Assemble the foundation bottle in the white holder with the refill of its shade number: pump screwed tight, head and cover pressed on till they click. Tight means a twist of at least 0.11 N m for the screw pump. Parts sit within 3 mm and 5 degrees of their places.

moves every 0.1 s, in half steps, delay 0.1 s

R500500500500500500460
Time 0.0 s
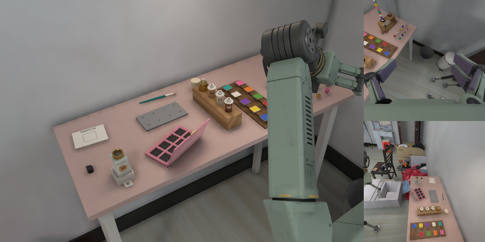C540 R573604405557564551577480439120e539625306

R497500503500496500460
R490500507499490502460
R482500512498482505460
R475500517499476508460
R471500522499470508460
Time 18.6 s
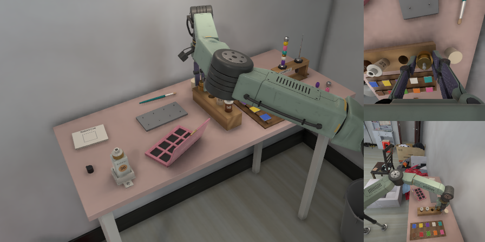C540 R508661503500600500463500593036e519600414

R498408495500498500500
R484412477500490500500
R468426455500482500500
R450452431500474500500
R442474419500468500500
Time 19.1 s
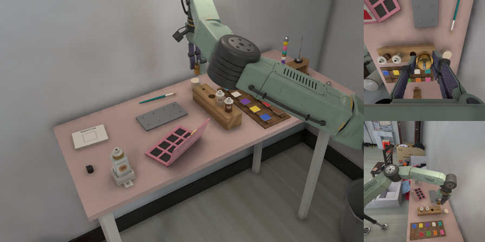C540 R502641495500600500453500588036e520590407

R437484411498464499500
R437486411498464499500
R437486411500466500500
R434486412500466500500
R433486409498464499500
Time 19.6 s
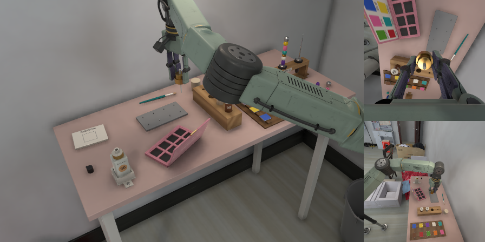C540 R485637472500600501427499569036e518587387

R435486410498464499500e499498443
R437486411499464502500
R435486410499464502500
R435484410500464500500
R435486410500464500500
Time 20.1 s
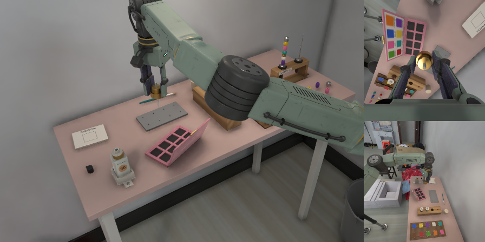C540 R468634448500600500409500541036e518586374

R435486410500464500500
R436486412498466499500
R435486410497464501500
R435488410499464502500
R443494417499466502500
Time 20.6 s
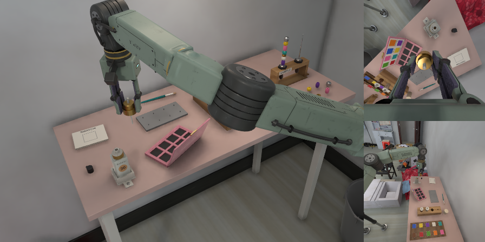C540 R451630425500600500401500511036e519586367

R450502430500470500500
R468522455499482502500
R482536477499492502500
R494532493
R496518498
